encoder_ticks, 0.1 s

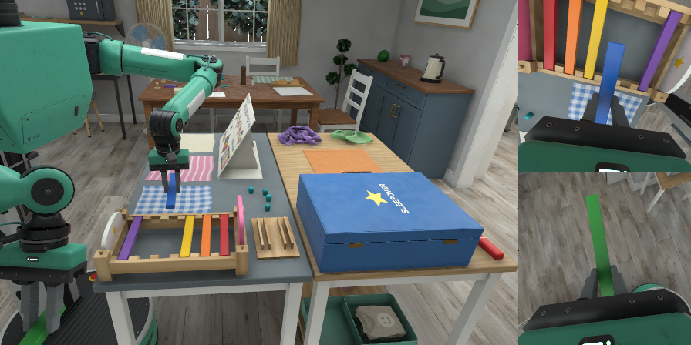R joints 103 73 -119 118 -115 89 -53, 488 -485 231, 7 -43 -90, -98 -17 0, 24. L joints 82 26 -102 115 -103 80 23, 448 43 166, 0 1 -100, -93 -37 0, 24. Torso joints 722. Base. Camera 872 -750 688, -17 87 -47, 98 21 4
3224,2884,699,3391,737,3066,1448,24,2981,2341,892,3361,873,2960,2312,24,722,0,0,2048

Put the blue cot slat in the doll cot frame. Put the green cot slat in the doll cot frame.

3224,2884,699,3391,737,3066,1448,0,2962,2265,890,3331,854,2964,2341,0,722,0,0,2048
